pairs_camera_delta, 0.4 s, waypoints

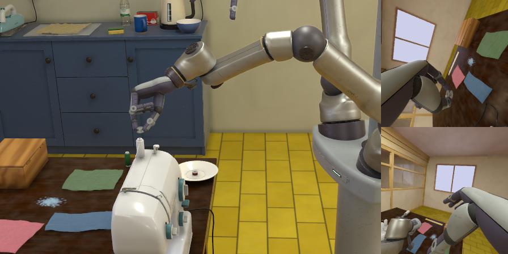R 72 -364 1820, -39 88 -26, -89 -44 -14, 106, tips 16 -12 136, 28 115 137, 6 116 138, -18 116 134. L -140 -4 1690, -24 96 -16, 96 21 -20, 0, tips 15 -34 136, 24 -65 138, 5 -32 81, -11 -28 72. Camera 890, -4 -93 -37

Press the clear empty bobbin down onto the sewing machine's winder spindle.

R: position x=+0 y=+0 z=+0 | L: position x=+17 y=-24 z=-90 rotation rx=-0.1 ry=+1.5 rz=+0.3 thumb thumb_x=+3 thumb_y=-6 thumb_z=-1 index index_x=+0 index_y=+5 index_z=-2 middle middle_x=+0 middle_y=+0 middle_z=+1 ring ring_x=+0 ring_y=+0 ring_z=+0
